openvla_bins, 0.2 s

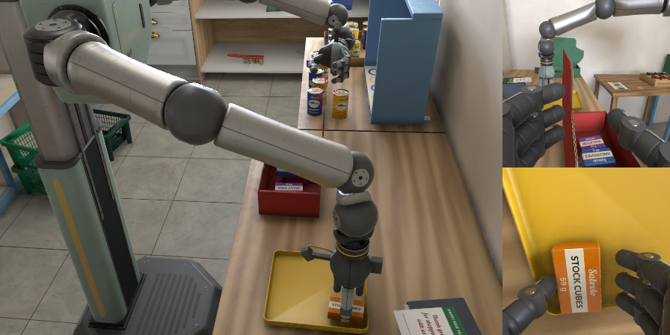R 195 272 991, 5 81 58, 23 -58 78, 55, tips 0 -37 145, 23 35 147, 0 35 147, -23 35 147. L 204 -266 1343, -35 56 -75, -94 -16 32, 39, tips 0 29 145, 23 -28 146, 0 -28 147, -23 -28 147. Base. Camera 1642, -5 -81 -58

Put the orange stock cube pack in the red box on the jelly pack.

129 131 131 128 128 128 110 128 128 128 128 128 128 128 128 128 128 128 128 128 128 128 128 128 128 80 128 128 128 128 128 128 128 128 128 128 128 128 128 128 128
